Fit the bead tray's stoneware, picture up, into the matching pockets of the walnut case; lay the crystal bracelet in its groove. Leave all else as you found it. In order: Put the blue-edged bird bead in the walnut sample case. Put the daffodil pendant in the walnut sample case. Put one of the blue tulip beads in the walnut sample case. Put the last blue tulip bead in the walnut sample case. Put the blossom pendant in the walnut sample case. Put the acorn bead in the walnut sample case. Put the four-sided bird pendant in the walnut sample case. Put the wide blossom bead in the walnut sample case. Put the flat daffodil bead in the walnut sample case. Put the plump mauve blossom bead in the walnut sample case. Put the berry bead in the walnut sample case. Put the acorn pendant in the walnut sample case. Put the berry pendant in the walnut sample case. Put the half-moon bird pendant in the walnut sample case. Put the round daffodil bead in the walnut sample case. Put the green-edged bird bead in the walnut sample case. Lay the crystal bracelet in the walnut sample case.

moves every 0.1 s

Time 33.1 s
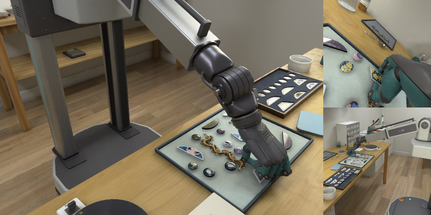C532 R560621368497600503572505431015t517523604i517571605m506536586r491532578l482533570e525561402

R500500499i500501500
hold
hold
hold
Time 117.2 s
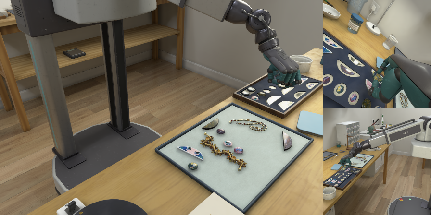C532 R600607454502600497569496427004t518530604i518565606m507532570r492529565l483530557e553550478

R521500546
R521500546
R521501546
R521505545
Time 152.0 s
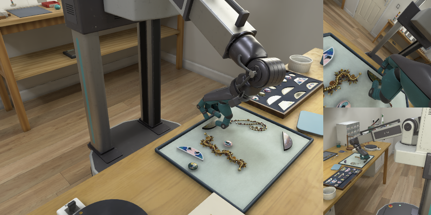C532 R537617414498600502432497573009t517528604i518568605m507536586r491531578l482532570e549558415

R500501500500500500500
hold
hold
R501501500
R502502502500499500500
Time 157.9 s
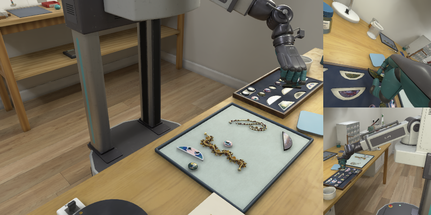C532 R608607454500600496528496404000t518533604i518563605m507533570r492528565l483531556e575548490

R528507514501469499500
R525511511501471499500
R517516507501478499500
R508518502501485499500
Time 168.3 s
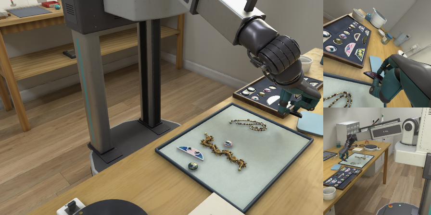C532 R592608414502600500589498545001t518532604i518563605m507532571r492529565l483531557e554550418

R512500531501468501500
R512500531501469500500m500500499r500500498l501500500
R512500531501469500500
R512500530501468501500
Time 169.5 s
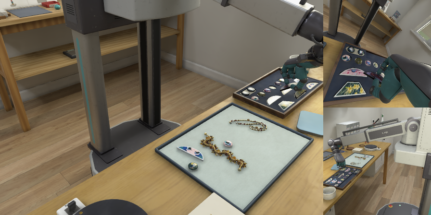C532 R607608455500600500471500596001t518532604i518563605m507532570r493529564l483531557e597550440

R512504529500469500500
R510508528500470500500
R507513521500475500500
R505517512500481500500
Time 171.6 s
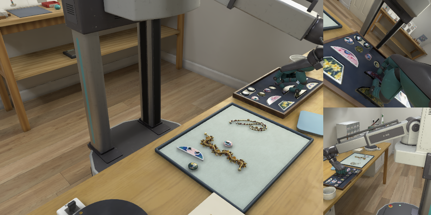C532 R611618467500600500430500571001t518532604i518563605m507532570r493529564l483531557e613559460

hold
hold
hold
hold
Rt500503498i501495498r500500499
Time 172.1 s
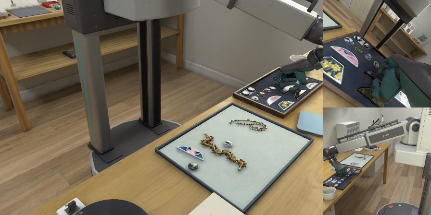C532 R611618467500600500430500571001t518532604i518563605m507532570r493529564l483531557e613559460

Rt500501500i500499500r500500499
Rt500499500i500501500r499500500
Rr499500500
Rt500498500i500502500r500500499
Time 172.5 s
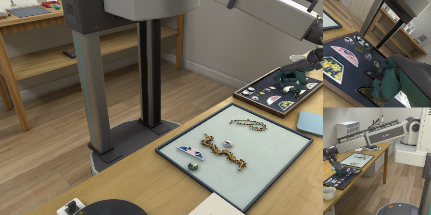C532 R611618467500600500430500571001t518531604i518563605m507532570r492529564l483531557e613559460

Rt500498500r500500499
Rt500498500i499503501
hold
R500500500t500499500i499503501
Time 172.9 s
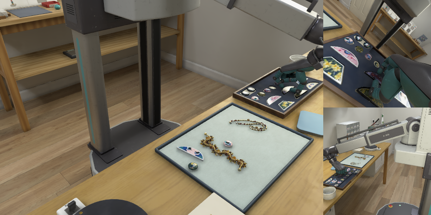C532 R611618467500600500430500571004t518529604i518565605m507532570r493529564l483531557e613559460

R499500501t500499500
R498500501
hold
hold
hold
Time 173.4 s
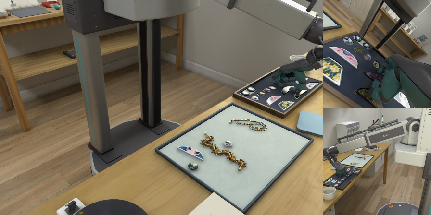C532 R611618467500600500430500571006t518529604i518566605m507532570r493529564l483531557e612559460

R499490499t500497500i499505501m500500503r500500502l500500502
R497480497500502500500m500502508r499501507
R487475488500507500500i500502500m500502509r499501506l499500507
R476476478501513500500m500502509l500501510
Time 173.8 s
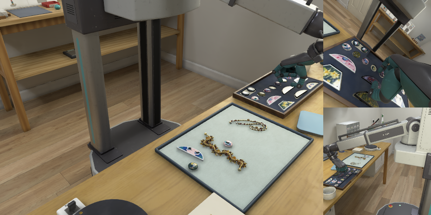C532 R609611465500600500433500574011t518526604i517571606m507534577r492529570l483531559e609553458

R467484470501516501500t499500500m499502508r500502507
R463493466501516501500m499502507r500501507l500501506
R460499464500517501500m500501503r500501504l500500504
R460500464500517500500m500501503r499500502l500501502
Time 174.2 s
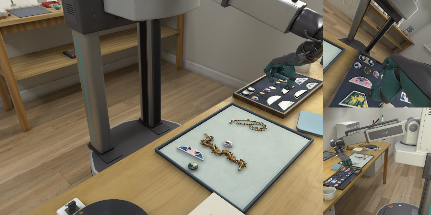C532 R593607452499600501453499588012t517526604i517570606m506535585r492531577l482532568e591550443

R460500464500516500500l500501502
R461500465500516501500l500501502
R461500465500517501500
R461500464500517501500
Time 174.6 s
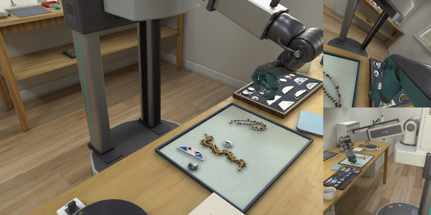C532 R576607437500600502477498597012t517526604i517570606m506536587r491531578l482532570e571550427

R461500464500516501500
R461500465500516500500
R460500465500516500500
R460500465500516501500
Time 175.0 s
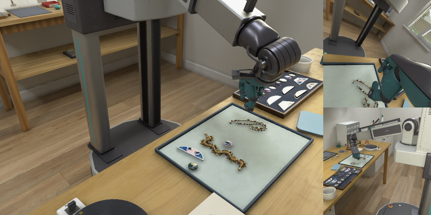C532 R559607422501600503502497600012t517526604i517570606m506536587r491531578l482532570e550550413

R461500465500516501500
R461500464500517501500
R461500464500517501500
R461500465500516501500
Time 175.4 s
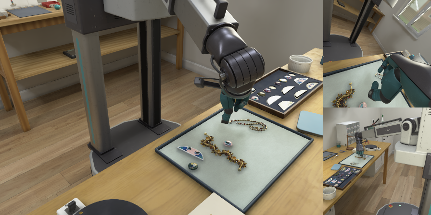C532 R542607407501600503527496596012t517526604i517570606m506536587r491531578l482532570e530550399

R461501466499516500500
R461502465499516500500
R463507466500516501500
R467513470500516501500
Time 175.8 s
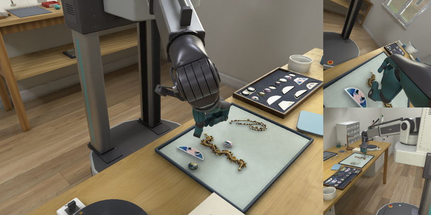C532 R525608392502600503549496587012t517526604i517570606m506536587r491531578l482532570e510552387

R478520480500513500500
R489524490500508500500
R497518496499504501500
R500509499
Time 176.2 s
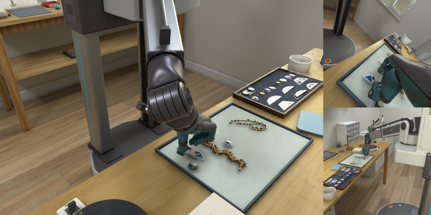C532 R519617386502600503561496579012t517526604i517570606m506536587r491531578l482532570e501559383

hold
R500501500
hold
hold
R501500500
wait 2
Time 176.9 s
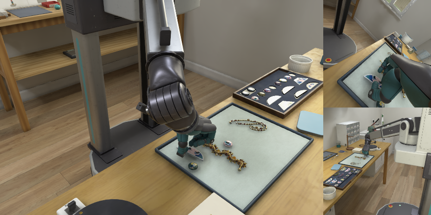C532 R519618386501600503561497579012t517526604i517570606m506536587r491531578l482532570e502560384

hold
R501500500
hold
R501500500
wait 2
R501501499
R502502497
R502503497501499499500
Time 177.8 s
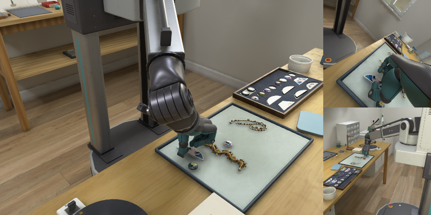C532 R519618386501600503561497579012t517526604i517570606m506536587r491531578l482532570e502560383

R501504498
R501505499500500500500
R501506500
R500506500
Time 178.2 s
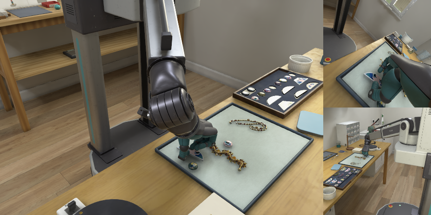C532 R520620386502600503561496580012t517526604i517570606m506536587r491531578l482532570e502562383

R500505500
hold
hold
R499500498i500499500
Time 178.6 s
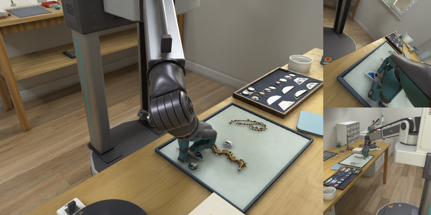C532 R520621386502600503561496580012t517526604i517570606m506536587r491531578l482532570e502563383

R498500497
R498500498
hold
hold
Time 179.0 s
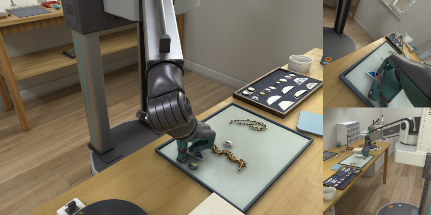C532 R519621385502600503561496580012t517526604i518569606m506536587r491531578l482532570e501563382

hold
Rt500503500i500496499
Rt500505500i500495499
Ri501495499
Ri501495499
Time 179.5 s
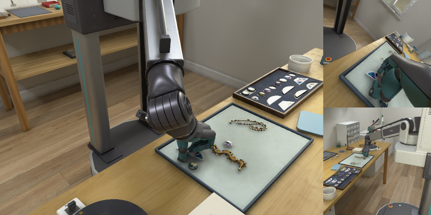C532 R519621385502600503561496580006t517529604i518565605m506536587r491531578l482532570e501563382

Rt500499500i500499500
Rt500501499i500497499m500500498r500500498l501500499
Rt501504497i501495497m500498496r501499496l501499496
Rt501505497i501494497m500498496l502499496
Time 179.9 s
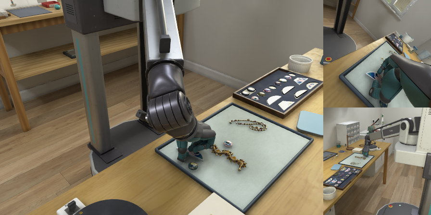C532 R519621385502600503561496580005t518530604i518564604m506535584r491531576l482532568e501563382

Rt501507497i501493497m500498496r500499496l502499496
Rm500498496r500499496l502500496
Rm500498496r500499496l501499496
Rt500505498i501495499m500499496r500499496l501499496
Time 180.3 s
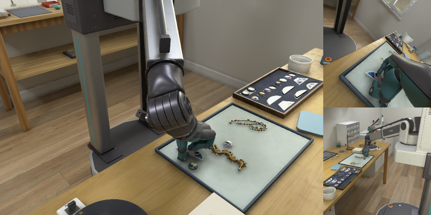C532 R519621385502600503561496580003t518530604i518563604m506533580r492529572l484531563e501563382

Ri501495498m500499496r500499496l500499496
Ri501496499m500499496r500499496l500500498
hold
Rt500503498m500501498r500500498l500501501
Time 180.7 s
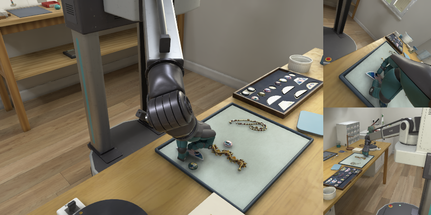C532 R519621385502600503561496579002t518530605i519563604m507532575r492528569l483530559e501563382

hold
R501495500m500501501r500501499l500501503
R501484500500499500500
R507474505500495500500t500503497
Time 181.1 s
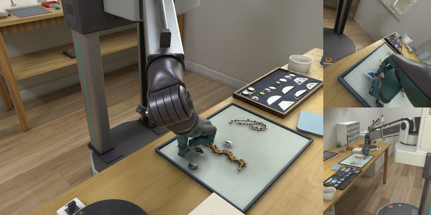C532 R519616385502600503559496580002t518531604i519564605m507533576r492529569l483531561e502560382

R518468513500490500500t500505497i501493497m500500499r500500498l501500500
R530474522500488500500t500506497m500500498r500500497l501500499
R538486529500487501500i501492496m500500497r500500496l501500498
R542495532500486501500m500500497r500500496l500500498
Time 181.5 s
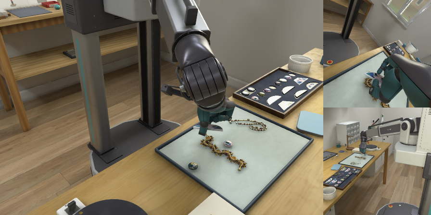C532 R532607396501600503544497590002t518531604i518564605m507533574r492529567l483531559e515551389

R544499532500486500500
R544500532500486499500m500500497r500500496l500500499
R544500533500486499500
R543500533501486500500
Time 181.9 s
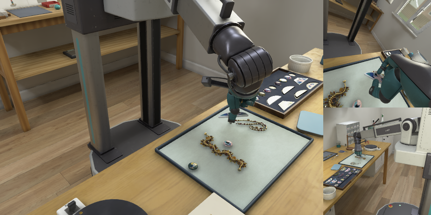C532 R551607410500600502523498597002t518531604i518564605m507533570r492529564l483531557e536550401

R543500532501486500500
R544500532500486499500
R544500532500486499500
R544500533500486499500
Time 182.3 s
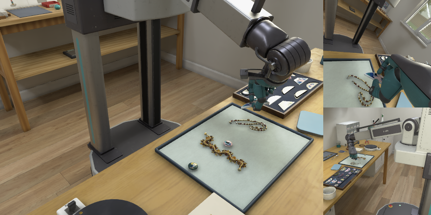C532 R570607424500600502502498600002t518531604i518564605m507533570r492529564l483531557e557550413

R543500532500486500500
R543500532500487500500
R543500532501487499500
R543500533501486499500
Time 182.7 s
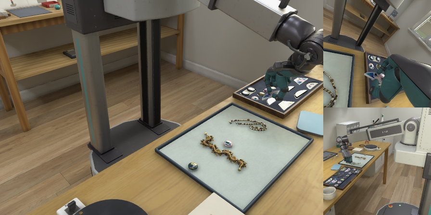C532 R588607439499600501481498598002t518531604i518564605m507533570r492529564l483531557e578550426

R543500532500486499500
R543500532500486499500
R543500532501486499500
R542500532501486499500
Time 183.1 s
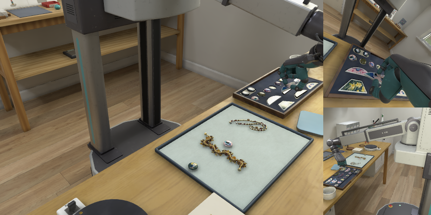C532 R607607453499600501461499592002t518531604i518564605m507533570r492529564l483531557e600550440

R542500532500487499500
R543500532500487499500
R543499532500486499500
R542502532500486499500
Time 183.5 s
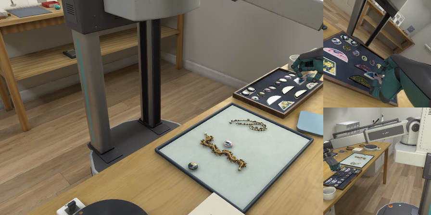C532 R626607467499600500443500582002t518531604i518564605m507533570r492529564l483531557e621550455

R541506531500486499500
R532513524500489500500
R520520515501492500500
R509519506501495499500
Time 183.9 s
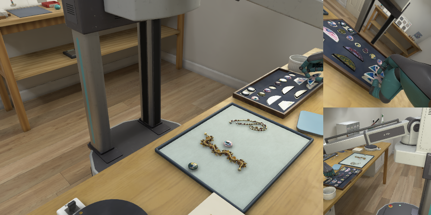C532 R638614477499600500431499572002t518531604i518564605m507533570r492529564l483531557e637555466

R503512501
hold
R499501499
hold
hold
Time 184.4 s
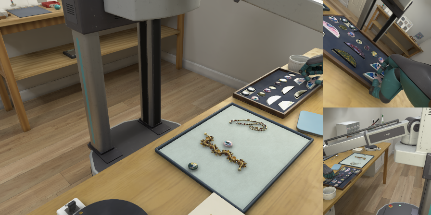C532 R638616477500600500430500572002t518531604i518564605m507533570r492529564l483531557e638558467

hold
hold
hold
R499499498
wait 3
R499501500t499506497i502491495l501500500
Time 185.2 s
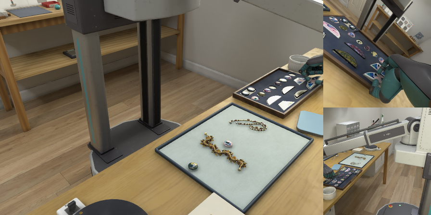C532 R638616476500600500430500572002t518531604i518564605m507533570r492529564l483531557e637558467

R499504500500501500500
R499505499
R500505499
R500504499
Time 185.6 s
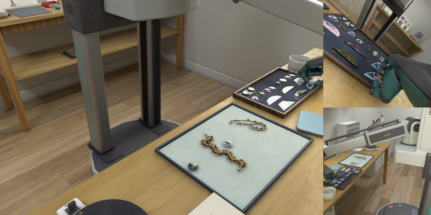C532 R637618477500600500431500572002t517531604i519564605m507533570r493529564l483531557e637560467

hold
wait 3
Rt500504498i501494497
Rt500501499i500499499r500500499
Rt500499500i500501500r500500501
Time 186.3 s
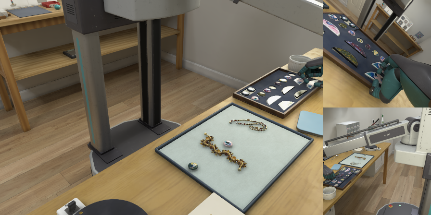C532 R637618477500600500431500572002t517531604i519564605m507533570r493529564l483531557e637560467

Rr499500500
Rt500498500i500501500r500500499
Rt500498500i500502500r500500499
Rt500497500i500502500
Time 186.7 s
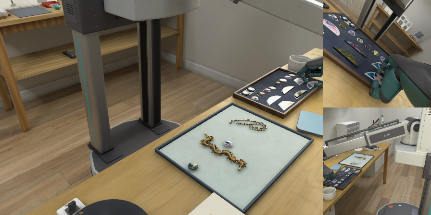C532 R637618477500600500431500572005t517529604i519566605m507533570r493529564l483531557e637560467

hold
hold
R499500500
R498500501t500499501
hold
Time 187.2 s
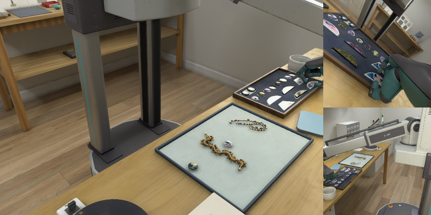C532 R637618477500600500431500572007t517527604i519566605m507533570r493529564l483531557e637560467

hold
hold
R500496499
R500491499
R500485499t500501499i499501500m500501506r499500503l500500502
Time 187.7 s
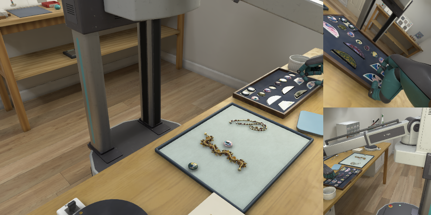C532 R637616477500600500431500572007t517527605i519566605m507533570r493529564l483531557e637559467

R500480499m500502509r499501507l499500509
R499478499m500502509r499500505l500500507
R499479499m500502508r500500506l500501509
R500483499m500501503r500500505l500501506
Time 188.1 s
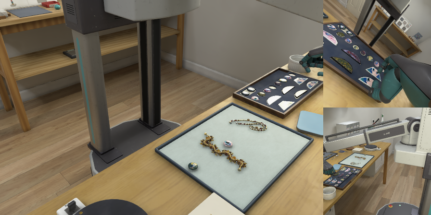C532 R637607477500600500431500572008t518528604i518567605m507535581r492529572l482531565e636551467

R500489499m500501503l500501506
R500495499m500501503r499501503l500501502
Rl500501502
Rm500501503r499501502l500501502
hold
Rm500500502r500501501
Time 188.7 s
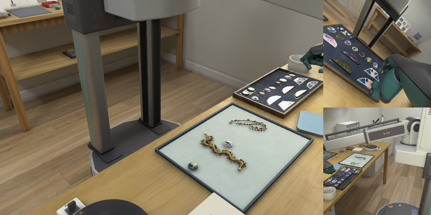C532 R637605477500600500431500572009t518528604i518567605m507536585r491531578l481532570e636548467

B494494500
B483483500
B473474500
B467468500
